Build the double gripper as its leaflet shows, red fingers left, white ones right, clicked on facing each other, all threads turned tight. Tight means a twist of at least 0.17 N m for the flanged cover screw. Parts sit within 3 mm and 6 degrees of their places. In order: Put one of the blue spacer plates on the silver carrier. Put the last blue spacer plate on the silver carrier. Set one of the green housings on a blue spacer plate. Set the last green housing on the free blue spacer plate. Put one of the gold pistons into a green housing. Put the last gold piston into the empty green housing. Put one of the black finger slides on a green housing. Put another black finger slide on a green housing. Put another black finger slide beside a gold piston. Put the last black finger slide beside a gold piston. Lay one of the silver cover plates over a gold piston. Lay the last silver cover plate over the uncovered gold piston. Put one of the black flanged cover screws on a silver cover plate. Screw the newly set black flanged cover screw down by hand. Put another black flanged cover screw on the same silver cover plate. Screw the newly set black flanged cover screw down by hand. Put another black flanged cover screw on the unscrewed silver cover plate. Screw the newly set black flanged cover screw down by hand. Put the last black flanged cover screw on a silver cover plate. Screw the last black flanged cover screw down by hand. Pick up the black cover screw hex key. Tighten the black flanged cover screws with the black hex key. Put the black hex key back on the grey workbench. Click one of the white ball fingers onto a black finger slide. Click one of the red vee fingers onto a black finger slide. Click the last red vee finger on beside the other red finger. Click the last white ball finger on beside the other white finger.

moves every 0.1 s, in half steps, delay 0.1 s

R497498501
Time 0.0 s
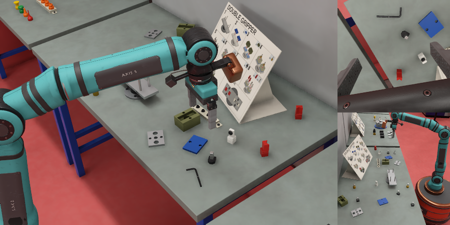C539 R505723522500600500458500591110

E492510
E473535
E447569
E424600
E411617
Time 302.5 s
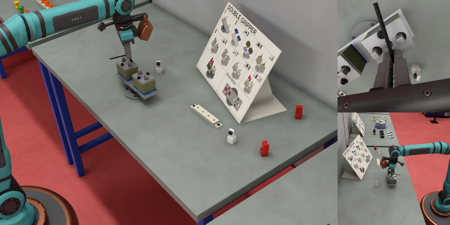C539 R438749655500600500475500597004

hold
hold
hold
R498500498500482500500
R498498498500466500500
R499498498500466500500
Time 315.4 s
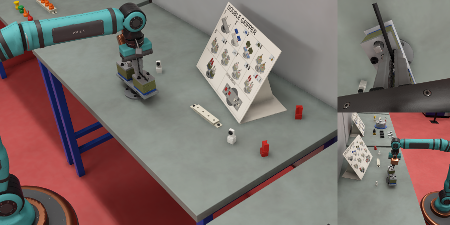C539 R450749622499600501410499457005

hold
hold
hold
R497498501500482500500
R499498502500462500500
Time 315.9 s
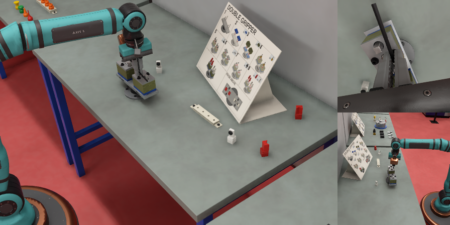C539 R450749622499600501409500459005

R499498502500460500500
hold
hold
R498498499
hold
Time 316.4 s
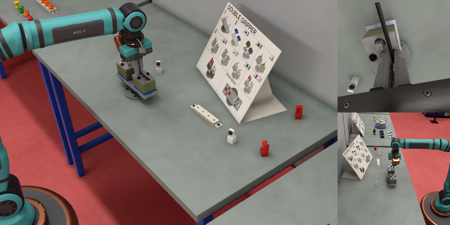C539 R450749623499600501418499443004

hold
R498498499500500500514
hold
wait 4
R497488500
R497478500
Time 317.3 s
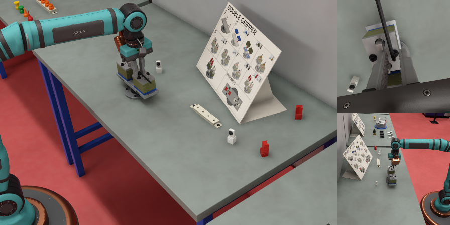C539 R450749623499600501418499443018

R497468500
R498462499503502500500
R499456502514510498500
R499450504529520496497
R497450508547534498500
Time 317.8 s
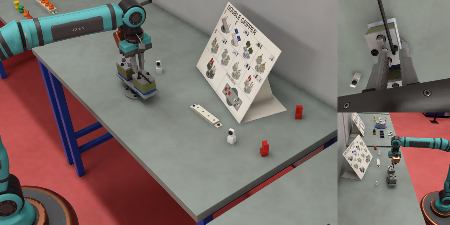C539 R450744623499600502417500444018

R496450510561546501500
R496452507569554504500
R496454505572558508500
R496458500572560512500
R495462497573562515500
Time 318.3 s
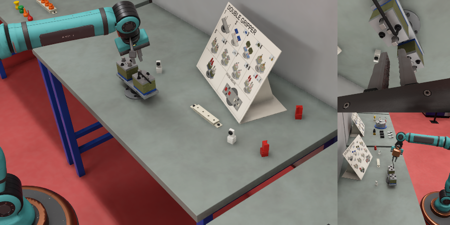C539 R450735624504592540405515475015

R493468491574564520500
R493474488573564524500
R493480484573562527500
R493488483573562530500
R496494482572562534500
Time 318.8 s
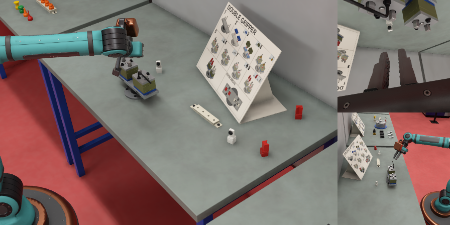C539 R449729623519564575403501523015

R497500484574560539500
R498506486574558543500
R500510487574556545500
R501514486576556546500
R503516486576554550500
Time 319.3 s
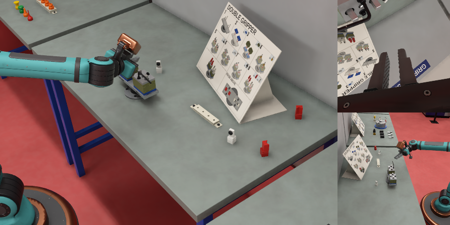C539 R449729620540530587425457550015

R502520486578552552500
R503524487579550557500
R502530487580548558500
R505536487581544561500
R504542487582542563500
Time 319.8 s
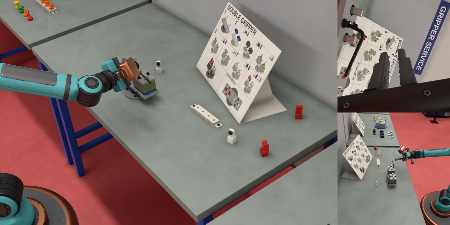C539 R450733617565504576467412533015

R503550489578540560500
R500558492558530547500
R500562496532518532500
R499546496
hold
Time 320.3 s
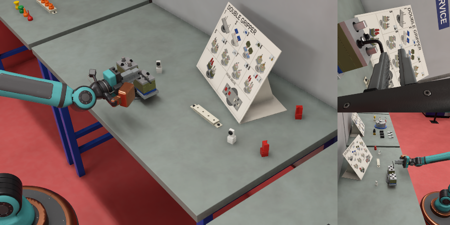C539 R451744615581499558506401491015

R498506499
hold
hold
R507498504500498500500
R512498511502498501500
R520500513
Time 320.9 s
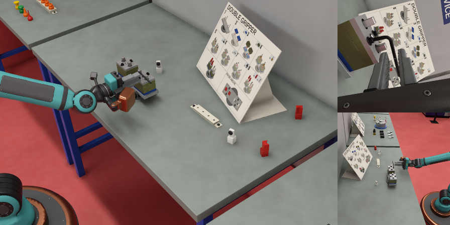C539 R451747615582500558508401489015

R517500514502498501500
R511498508
hold
hold
R498496499500500500485
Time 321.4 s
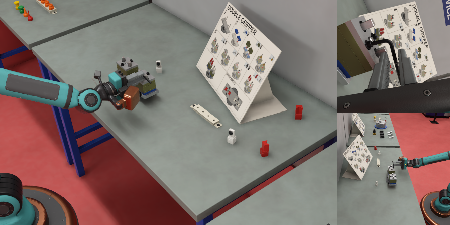C539 R454747618581500559509401488015

hold
hold
hold
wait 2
R496494502492500494500
R495488504484500488500
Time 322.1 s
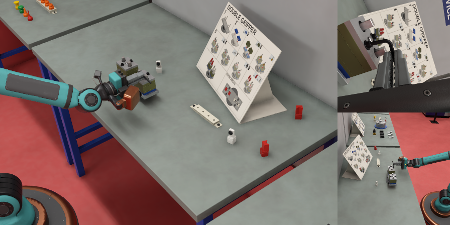C539 R454747618581500559509401488005

R495472504479500485500
R497458498483500487500
R513460470489504491500
R532472433495508496500
R554484394499508501500
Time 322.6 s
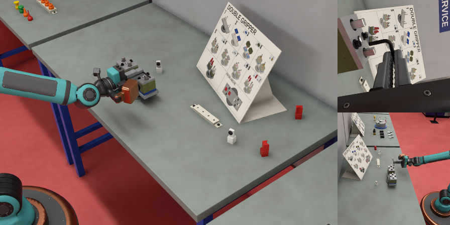C539 R455742616581500558501400500005

R566492369497502507500
R575498356496496515500
R574502351494488524500
R575508354491484537500
R572510355486480546500
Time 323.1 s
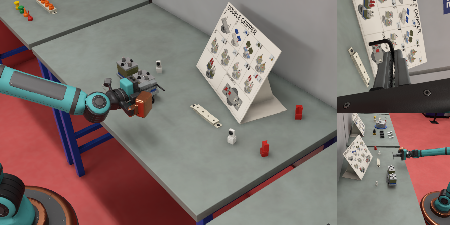C539 R469741591580508560509400502005

R568514359480482557500
R563514360473484563500
R559516364466490569500
R554516367463498571500
R552516370458508569500
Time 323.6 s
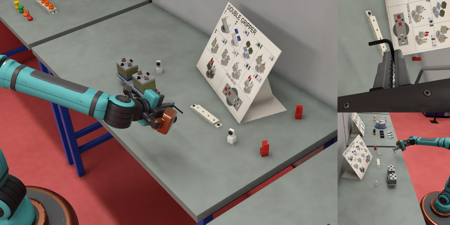C539 R482744563561547564546413520005

R548514375456514566500
R548516377453522562500
R548522377452528559500
R547540381450534559500
R543560386450538557500
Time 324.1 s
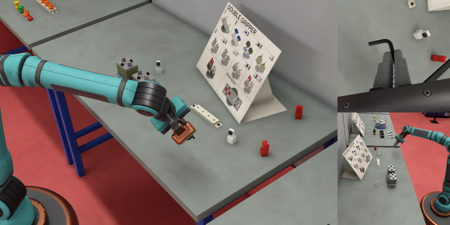C539 R492748537537585537581451532005

R533592401450538558500
R522618421451536558500
R512620451462526547500
R503604478476514533500
R497566495490506518500
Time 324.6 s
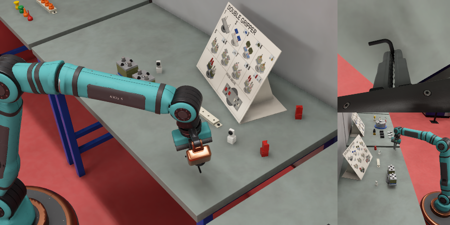C539 R498768519506600503598494519005

hold
hold
hold
hold
hold
hold
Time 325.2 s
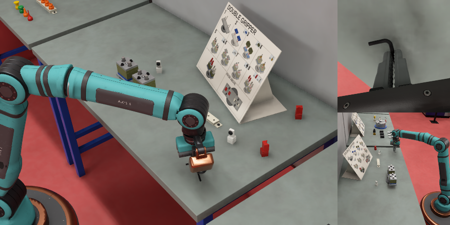C539 R498775519500600500598500517005

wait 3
R498516502
R498532502
R498538502
R500528502500498500500
R498514500
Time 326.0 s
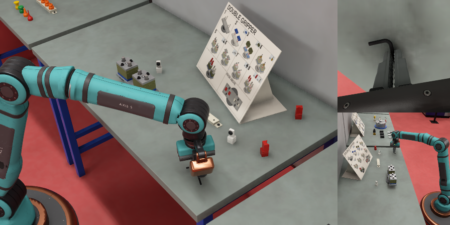C539 R498780519500600500598500517005

hold
hold
hold
hold
R498498502500500500515
hold
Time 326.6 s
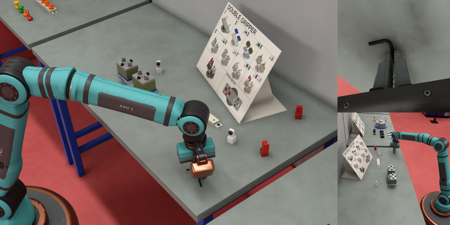C539 R498781519500600500598500518005

hold
hold
R498486502
R498468502
R495444513500510500500
R494424533500526500500
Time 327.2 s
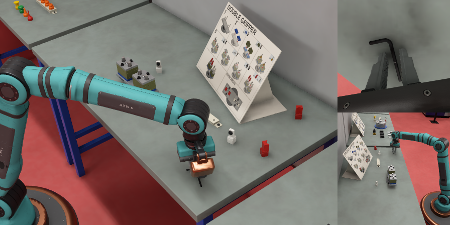C539 R498779519500600500598500518020

R492406559500544500520
R489390581500560500500
R488388587500562500500
R489402576500554500500
R492432553500538500500
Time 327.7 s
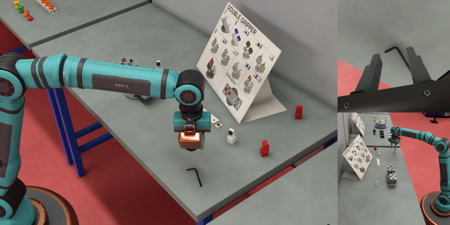C539 R497760532500600500599500485040

R495464529500522500500
hold
hold
hold
hold
B503498500
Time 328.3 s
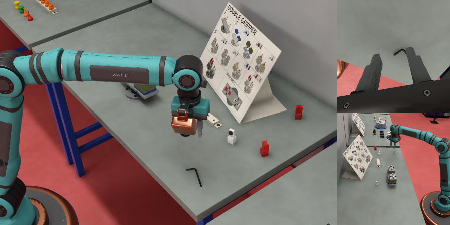C539 R496754537500600500596500472040

B512491500
B526482501
R502500499 B539474502
B547469502
B549467501
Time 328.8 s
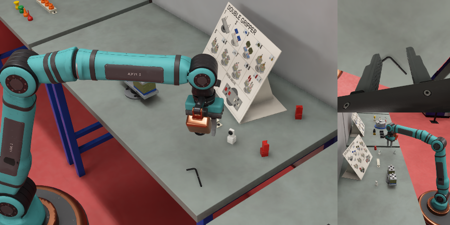C539 R510754538500600500596500473040

B546468501
B538473501
B527481501
B513491500
hold
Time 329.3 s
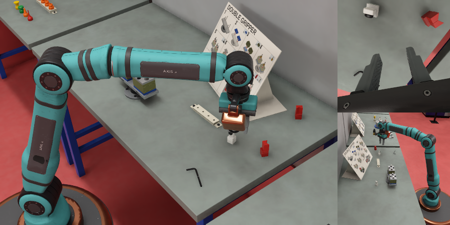C539 R533754538500600500596500473040

hold
hold
hold
hold
hold
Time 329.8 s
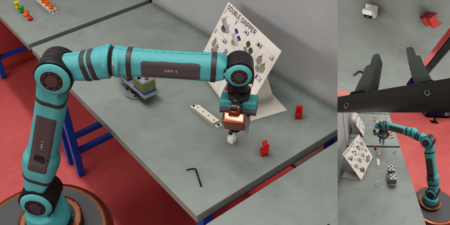C539 R533754538500600500596500473040

R493506519500514500500
R489516541500530500500
R481530572500552500500
R477538588500564500500
R478538586500562500500
R482530567500550500500
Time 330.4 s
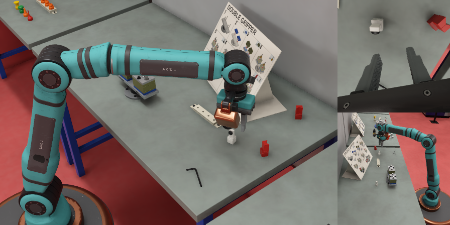C539 R531758547500600500588500452040

R487516542500532500500
hold
hold
hold
hold
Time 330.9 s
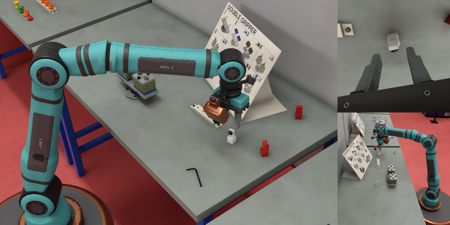C539 R529762556500600500574500433040

R499518499
R499538499
R499550499
R497546500
R497532500
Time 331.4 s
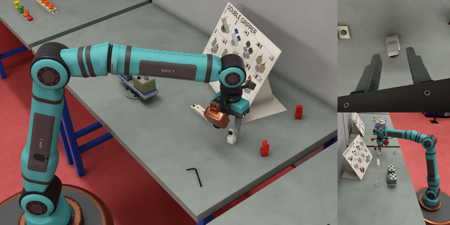C539 R529768556500600500574500433040

R496522501
R499512501
R499504501
hold
R497498500501498499460
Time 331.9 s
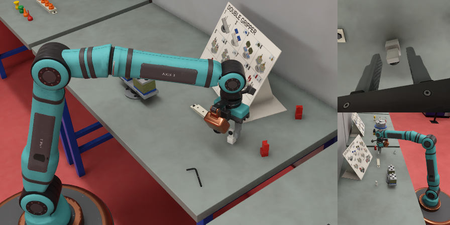C539 R529772556500600500574500433040

hold
hold
R497496500500500500500
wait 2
R499480501
R496460504
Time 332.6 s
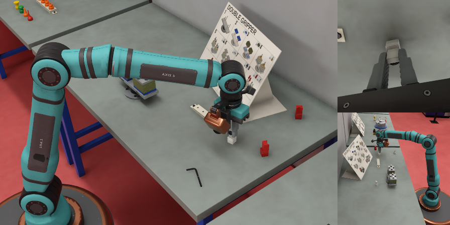C539 R529772556500600500575500434017

R485436513499494499500
R470420527499488499500
R443416550500472500500
R419416574500460500500
R399428592500448500500
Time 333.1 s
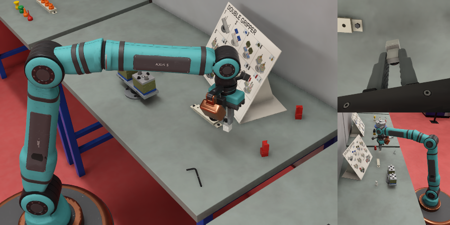C539 R524760560500600500580500440017

R389436604500444500500
R386448606501442502500
R385452607501444502500
R383456608501444502500
R382456608502444499500
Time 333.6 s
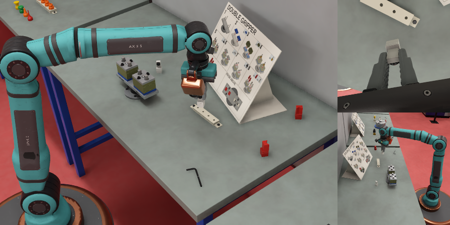C539 R503748581500600499597500475017

R383458610502442500500
R384460609502442500500
R382462611500442502500
R383464611500442502500
R381470612502442502500
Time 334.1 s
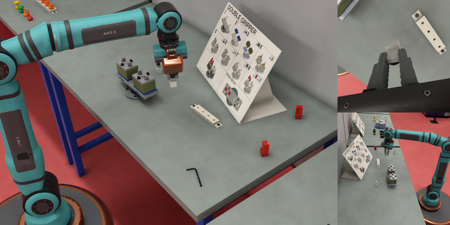C539 R480740603501600499599500515017

R382474610502442500500
R380484610502444501500
R387496606502448501500
R407508587502462501500
R433518564502476501500
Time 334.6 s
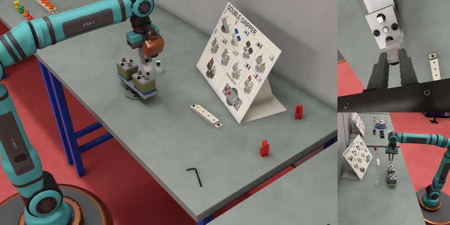C539 R457737625501600499586500551017

R461516537
hold
hold
hold
hold
hold
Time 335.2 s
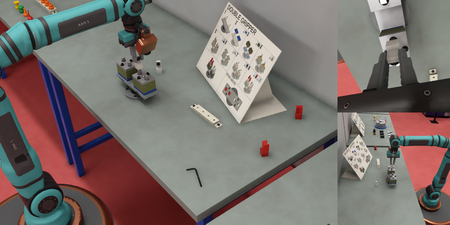C539 R450739631500600500582500557017

hold
R499500497
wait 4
R498504499500502500500
R497510498500504500500
R497516498
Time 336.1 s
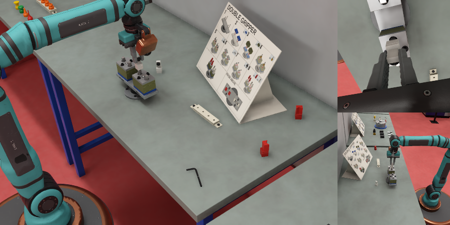C539 R450740631500600500582500557017

R497516501
R497512501
hold
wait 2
R500506500
R500504500
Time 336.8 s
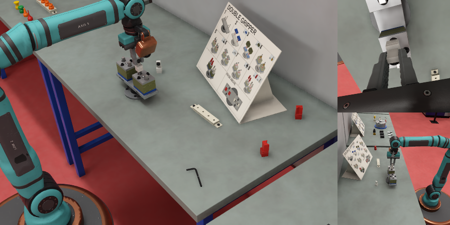C539 R450742631501600500583499556017

hold
hold
hold
hold
R497496498
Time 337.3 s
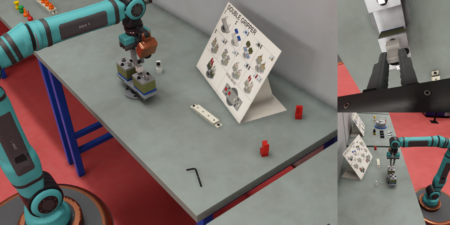C539 R450743631500600500583500556017

hold
hold
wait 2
R500498500
hold
hold
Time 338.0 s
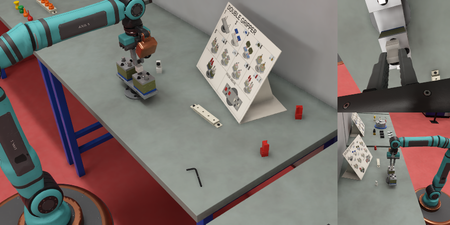C539 R450742631500600500583500556017

R497498501
R496498499
R497498498
hold
hold
R499498497
